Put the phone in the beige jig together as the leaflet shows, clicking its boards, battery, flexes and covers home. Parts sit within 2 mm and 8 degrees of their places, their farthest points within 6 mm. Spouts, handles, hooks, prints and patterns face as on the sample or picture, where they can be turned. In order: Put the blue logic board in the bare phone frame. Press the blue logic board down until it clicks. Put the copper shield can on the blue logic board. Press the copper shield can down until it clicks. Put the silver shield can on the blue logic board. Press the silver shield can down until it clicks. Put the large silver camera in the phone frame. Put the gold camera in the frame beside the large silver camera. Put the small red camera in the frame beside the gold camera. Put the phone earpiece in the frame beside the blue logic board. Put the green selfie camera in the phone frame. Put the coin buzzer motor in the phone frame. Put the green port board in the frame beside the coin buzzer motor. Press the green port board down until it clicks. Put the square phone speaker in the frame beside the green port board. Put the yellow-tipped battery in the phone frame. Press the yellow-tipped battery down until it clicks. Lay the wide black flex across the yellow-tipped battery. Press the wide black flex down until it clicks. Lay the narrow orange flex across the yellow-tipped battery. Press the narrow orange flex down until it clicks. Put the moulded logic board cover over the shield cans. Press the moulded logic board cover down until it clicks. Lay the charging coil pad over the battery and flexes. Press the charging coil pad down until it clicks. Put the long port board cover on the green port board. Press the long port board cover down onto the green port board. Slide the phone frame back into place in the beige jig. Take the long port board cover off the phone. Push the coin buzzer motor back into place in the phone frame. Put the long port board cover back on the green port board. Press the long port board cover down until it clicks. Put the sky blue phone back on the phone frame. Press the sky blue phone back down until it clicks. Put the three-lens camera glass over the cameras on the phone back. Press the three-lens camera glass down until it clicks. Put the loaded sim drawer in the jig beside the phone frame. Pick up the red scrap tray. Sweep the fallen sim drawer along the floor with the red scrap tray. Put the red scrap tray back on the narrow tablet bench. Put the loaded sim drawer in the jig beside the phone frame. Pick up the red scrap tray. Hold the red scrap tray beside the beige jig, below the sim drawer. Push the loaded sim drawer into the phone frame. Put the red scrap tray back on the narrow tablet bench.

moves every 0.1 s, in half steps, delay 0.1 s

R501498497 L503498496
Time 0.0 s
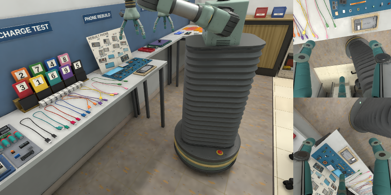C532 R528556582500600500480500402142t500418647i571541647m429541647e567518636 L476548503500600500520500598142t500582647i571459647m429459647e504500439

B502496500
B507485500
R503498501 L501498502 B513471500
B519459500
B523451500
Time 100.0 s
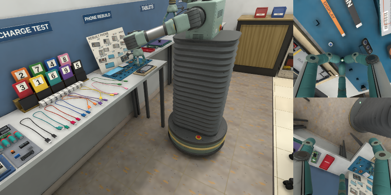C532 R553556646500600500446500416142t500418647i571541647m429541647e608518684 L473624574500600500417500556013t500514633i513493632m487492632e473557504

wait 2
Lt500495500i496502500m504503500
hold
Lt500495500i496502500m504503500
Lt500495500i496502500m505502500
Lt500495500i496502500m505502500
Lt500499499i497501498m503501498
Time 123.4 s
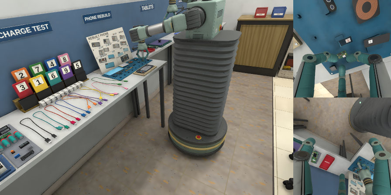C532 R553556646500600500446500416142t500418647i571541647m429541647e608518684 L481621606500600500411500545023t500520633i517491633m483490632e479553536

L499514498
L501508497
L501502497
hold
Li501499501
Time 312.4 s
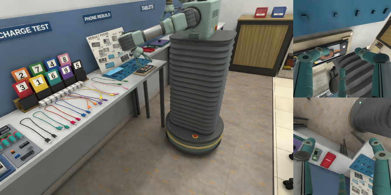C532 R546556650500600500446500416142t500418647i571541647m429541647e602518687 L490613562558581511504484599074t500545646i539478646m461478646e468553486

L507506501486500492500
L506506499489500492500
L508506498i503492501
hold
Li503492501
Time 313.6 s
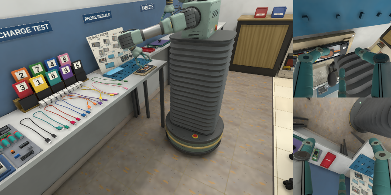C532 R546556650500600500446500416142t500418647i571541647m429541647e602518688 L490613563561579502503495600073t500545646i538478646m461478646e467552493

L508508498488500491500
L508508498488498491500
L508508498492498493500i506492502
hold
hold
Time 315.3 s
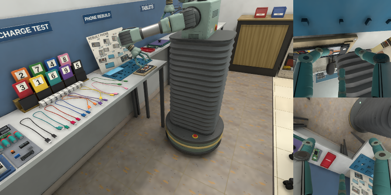C532 R546556650500600500446500416142t500418647i571541647m429541647e602518687 L489614565567573488503514599073t500545646i537477646m461478646e466551506

Li511494502
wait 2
L506506494i512494502
L504504495
L501502497
L499502498i512495501
L497500499
L495498498
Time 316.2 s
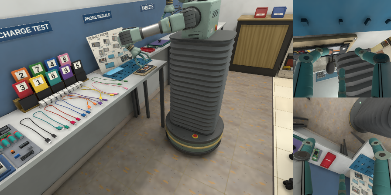C532 R547556650500600500446500416142t500418647i571541647m429541647e602518688 L489614565568572487503515599074t500545646i538476647m461478646e466551507

L495494498i512497500
L496492497503500501500
L499492498504500503500
L501496497i508500499
Li505501499
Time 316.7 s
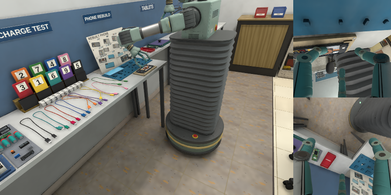C532 R546556650500600500446500416142t500418647i571541647m429541647e602518687 L488612565568572488503514599078t500545646i544474648m461478646e466551506

hold
Li502502500
Li501502500
Li500503500
Li499504500
Li498504500
L502494499t500503500i501502500m497498500
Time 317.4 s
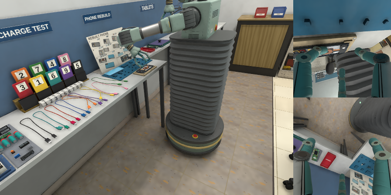C532 R546556650500600500446500416142t500418647i571541647m429541647e602518688 L488613565568572489502513599077t500545646i543476647m461478646e466551506

L502480499i501501500
L504466498503504501500i500499500
L508462493507518505500i499499500
L513468491514534508500
L514480488516546509500i499499500
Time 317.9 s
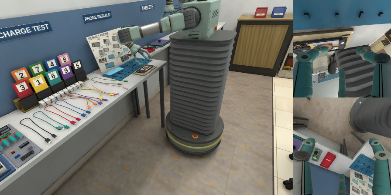C532 R546556650500600500446500416142t500418647i571541647m429541647e602518688 L488607565566574486509510599080t500548646i543477647m458476646e465548505

L516488487518548508500
L516494487520548507500
L516494487523548505500
L515494485523548504500
L515494485522548502500
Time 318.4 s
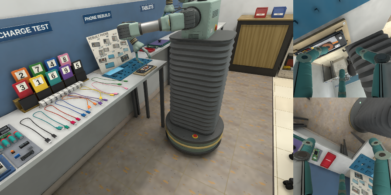C532 R546556650500600500446500416142t500418647i571541647m429541647e602518687 L491606562555580477542498591080t500548646i542476647m458476646e464542507

L515494485522548499500
L516494487523548496500
L513494486522548495500
L513496486519546494500
L512496489517540493500
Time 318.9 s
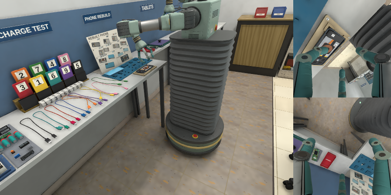C532 R546556650500600500446500416142t500418647i571541647m429541647e602518688 L494605559544585472576481563080t500548646i542476647m458476646e464539507

L510496490513530495500
L506496494507518496500
hold
hold
hold
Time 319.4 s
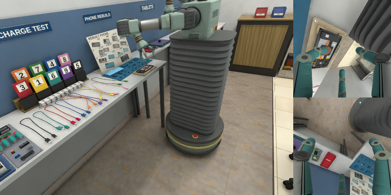C532 R546556650500600500446500416142t500418647i571541647m429541647e602518688 L495605557542586470585474546080t500548646i542476647m458476646e464537507

Lt500502501i501499500m498499501
Lt500510503i508495502m491495503
Lt500521502i518489502m481489502
Lt500526500i525486500m476486500
Lt500523498i521488498m480488498
hold
Lm495497498
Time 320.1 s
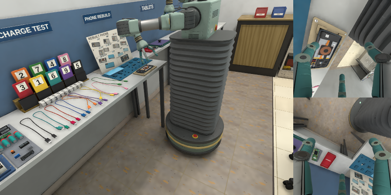C532 R546556650500600500446500416142t500418647i571541647m429541647e602518687 L495605557542586470585474546136t500576648i566462648m434462648e464537507

Lt500502499
hold
R500500496t500508500i493496500m507496500 L503500496t500488500i493504500m507504500
R498502492498502501500t500512500i490494500m510494500 L503502496t500487500i490506500m510506500
R495504487496506500500t500511500i490494500m510494500 L501504497t500489500i491505499m510506500
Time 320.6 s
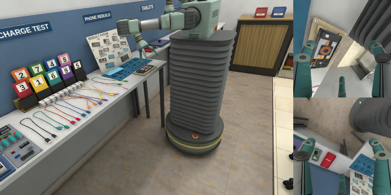C532 R546556650500600500446500416142t500418647i571541647m429541647e602518688 L495605557542586470585474546142t500581647i571459647m429459647e464537507

R493506483493508499500t500508499i491495499m509495499 L502504499t500494499i492505499m509506499
R491508480493508499500t500506500i491495500m509495500 L502504499t500495500i491505500m510506500
R489510476492508502500t500505500i491495500m509495500 L502504499t500495500i490506500m510506500
R488512474492510502500t500506500i490494500m510494500 L501504497t500494500i490506500m511506500
R486512474489512501500t500507500i490494500m510494500 L503504496t500493500i491505500m510506500
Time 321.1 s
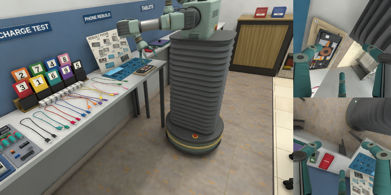C532 R544558646500600495442496419110t500435647i553531647m447531647e599521688 L495606557542586470585474546109t500564647i554469647m447470647e464538507

R485514472488512500500t500508500i490494500m510494500 L504504498t500493500i490506500m510506500
R484514470487514501500t500508500i490494500m510494500 L502504499t500492500i491505500m504502500
R483516468488514502500t500508500i490494500m510494500 L502504499t500492500i496502500m504502500
R482516467488514502500t500508500i490494500m510494500 L501504497t500491500i497502500
R483518464487514501500t500509500i489494500m511494500 L504504498t500496500i499500500m501500500
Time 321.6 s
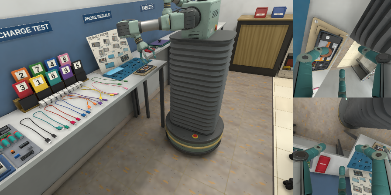C532 R540562640498599486433488426079t500446647i538522647m462522647e595527687 L495608557542586470585474546083t500553647i541476647m458476647e464539507

R482520462485516501500t500511500i489494500m511494500 L502504499t500490499i482510496m518510496
R482520462485518501500t500512500i489494500m511494500 L502504499t500497500i499501500m501501500
R479520461485518501500t500512500i489494500m511494500 L501504497t500484497i484509496m516510496
R478520460485518501500t500512500i489493500m511494500 L503504496t500501500i508496501m492496501
R478522460485518501500t500513500i495497500m505497500 L503504496m493496501
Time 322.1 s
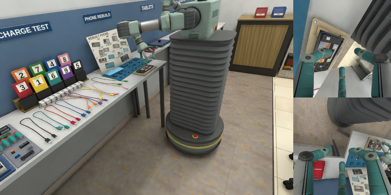C532 R535567631495597475425480438044t500463647i523513647m477513647e590536686 L496609557542586470585474546061t500542646i532481646m468481646e464540507

R478522460483518502500t500513500i494497500m505497500 L502504499
R477524458483518502500t500513500m504498500 L502502499
R477524458483518502500t500505498i491495496m509495496 L502502499
R479524457483518502500t500519490i474485483m526485483 L504504498
R479522457482518501500t500506497i493495496m507495496 L504504498
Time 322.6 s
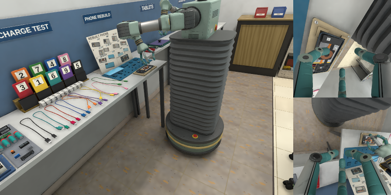C532 R529573622489592464417472453018t500481647i513508647m486508647e585547684 L496610557542586470585474546073t500544646i539478646m461478647e464541507

R479522457482520501500t500516493i484491489m516491489 L504504498
R477524458483520502500t500516492i480491485m520491485e482564476 L502502499
R477524458483518502500t500494504i509507505m492507505e477588462
R477524458483518502500m491507505e470610446
R479522457483518502500m491506504e471614434 L502498499
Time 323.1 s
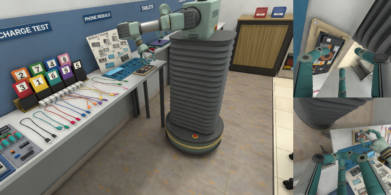C532 R523579612482586453411465470000t500491643i506502642m494502642e581561679 L496612557542586470585475546073t500544646i539478646m461478647e464542507

R480524459485520501500i505503502e475606429
R480522459485518501500m498501501e479594429
R481522460485518501500e484584429
R481522460485518501500e488576432
R482520462485516501500i499500500m501500500e490566432
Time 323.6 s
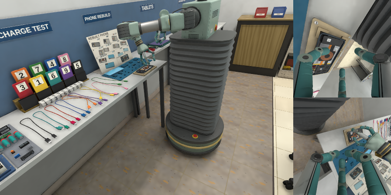C532 R518584602473579445408462489017t500484646i515508647m485508647e575585663 L496612557542586470585474546073t500544646i539478646m461478647e464542507

R481520465487516501500e494560435
R482518467487516501500e497554436
R484518467488514502500e499550436
R484516467488514502500e501544440
R486514471489512501500e503538443
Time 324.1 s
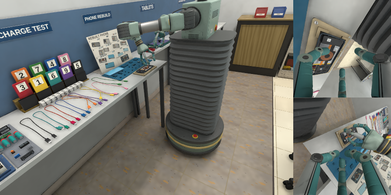C532 R513589593466573440408461505016t500484646i514508647m486508647e574600647 L496612557542586470585474546073t500544646i539478646m461478647e464542507

R487514473489512501500e504534445
R488512474491512500500e504530450
R489512476491510500500e505528454
R491510480492508502500e505522459
R491510484492508502500
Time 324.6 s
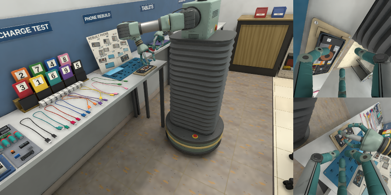C532 R509593587460567438409461517016t500484646i514508647m486508647e575608635 L496612557542586470585474546073t500544646i539478646m461478647e464542507

R493508488494506501500
R496504493496504500500
hold
hold
hold
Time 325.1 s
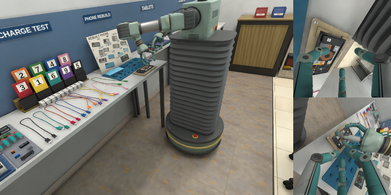C532 R507595585456564437410462523016t500484646i514508647m486508647e577611629 L496612557542586470585474546073t500544646i539478646m461478647e464542507

hold
hold
hold
R502498499
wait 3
R503498496508492510500 L503500501
R502498495514482517500 L503502501
R502498495517476523500 L503504501
R501498497517474523500 L502506499
R501498497518472524500 L502506499
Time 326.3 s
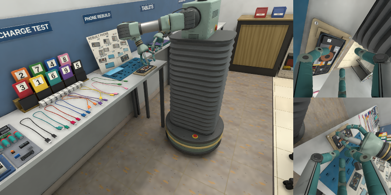C532 R507595584457565437412455514016t500484646i514508647m486508647e577610631 L496612557542586470585474546073t500544646i539478646m461478647e464542507

R501498497518472524500 L502504499
R501500497518472524500 L504502500
R502500499518474524500
R501500497518474524500 L505498497
R501498497517474523500 L505498497
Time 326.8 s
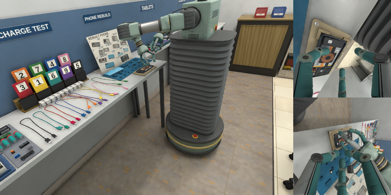C532 R506595583458566437424437485016t500484646i514508647m486508647e577608636 L496614557542586470585474546073t500544646i538478646m461478647e464543507

R501498497517472523500 L505498497
R501498497517472523500 L505498497i501499501
R501500497518472524500
R501500497518474524500 L505498497
R501498497518474524500e498478533
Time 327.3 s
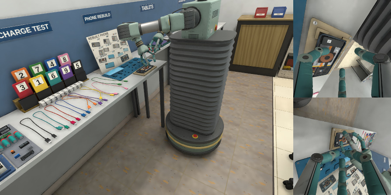C532 R506596582459567437443428460016t500484646i514508647m486508647e576605640 L496614556542586470585475546074t500545646i539478646m461478647e464543507

R501498497518474524500 L505500497
R502498499518472524500 L505500497
R501498497517472523500
R501498497517474523500 L505500497
R501500497517474523500
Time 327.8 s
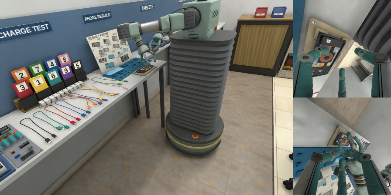C532 R506596582460568438466426442016t500484646i514508647m486508647e575601646 L497614556542586470585475546074t500545646i539477647m461478647e464543507

R501500497518474524500
R501500497518472524500
R501498497518472524500
R501498497520474523500
R501498497518474524500
